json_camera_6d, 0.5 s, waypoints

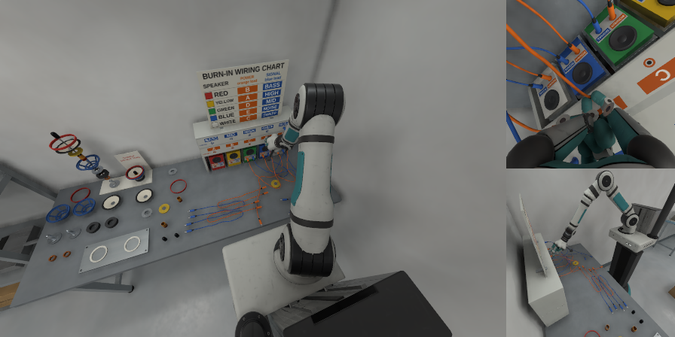R 96 -149 1047, -29 -6 95, -15 -98 -11, 21, tips 0 37 64, -16 13 81, 9 2 143, -10 2 143, 14 2 78. Base. Camera 919, 0 -61 -80
{"arm": {"position": [0.096, -0.149, 1.047], "rotation": [-0.945, 0.172, -0.278, -0.146, -0.983, -0.110], "gripper": 0.021, "thumb": [0.000, 0.037, 0.064], "index": [-0.016, 0.013, 0.081], "middle": [0.009, 0.002, 0.143], "ring": [-0.010, 0.002, 0.143], "little": [0.014, 0.002, 0.078]}, "base": [0.000, 0.000, 0.000]}

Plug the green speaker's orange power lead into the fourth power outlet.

{"arm": {"position": [0.093, -0.160, 1.049], "rotation": [-0.945, 0.172, -0.279, -0.144, -0.983, -0.117], "gripper": 0.025, "thumb": [0.000, 0.034, 0.090], "index": [0.006, -0.002, 0.024], "middle": [0.005, 0.013, 0.147], "ring": [-0.006, 0.012, 0.146], "little": [-0.005, 0.005, 0.020]}, "base": [0.001, 0.000, 0.000]}
